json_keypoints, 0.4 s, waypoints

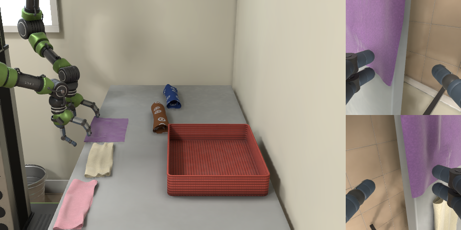R 283 -112 809, 62 -1 -79, 79 -2 62, 67, tips 0 -43 145, 12 41 146, -12 42 146. L 285 101 808, 61 -1 -79, -79 2 -61, 67, tips 0 43 146, 12 -42 147, -12 -42 147. Base. Camera 671 -1801 1587, 0 93 -37, 100 0 0
{"right": {"points": [209.3, -110.8, 903.6, 249.0, -111.5, 782.3, 317.5, -112.9, 835.9], "thumb": [0.0, -42.5, 145.4], "index": [11.5, 41.3, 146.4], "middle": [-11.5, 41.8, 146.2]}, "left": {"points": [211.4, 102.8, 903.1, 250.4, 102.2, 781.5, 319.5, 100.5, 835.1], "thumb": [0.0, 43.0, 145.9], "index": [11.5, -41.6, 146.6], "middle": [-11.5, -41.5, 146.6]}, "base": [0.0, 0.0, 0.000]}

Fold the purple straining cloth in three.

{"right": {"points": [210.3, -110.8, 899.8, 250.7, -111.3, 778.7, 319.3, -112.7, 833.3], "index": [11.5, 41.2, 146.5], "middle": [-11.5, 41.4, 146.3]}, "left": {"points": [209.9, 102.7, 899.2, 249.7, 102.0, 777.7, 318.7, 100.2, 832.2], "thumb": [0.0, 42.5, 145.9], "index": [11.5, -42.0, 146.6], "middle": [-11.5, -41.9, 146.6]}, "base": [-0.1, 0.0, 0.000]}
